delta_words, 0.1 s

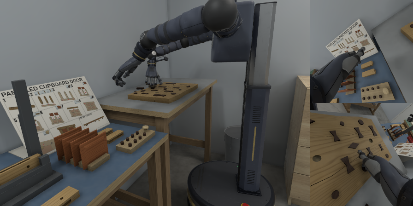R -18 255 1361, -2 97 23, -4 23 -97, 0, tips 64 96 79, 23 80 105, 5 78 105, -13 78 106, -31 69 92. L -118 159 862, -1 100 0, 95 1 -30, 0, tips 64 -96 80, 23 -81 105, 5 -84 111, -13 -78 106, -32 -69 91. Base. Camera 1133, -1 27 96, 100 5 0

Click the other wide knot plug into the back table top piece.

R right 2 down 18 away 9 tipaway 3 cw 1 tipright 4i500500500m499513511r500500500l500500500 L left 3 down 1 away 2 tipaway 0t499500500i500500500m500500500r500500500l500499501 B500500500
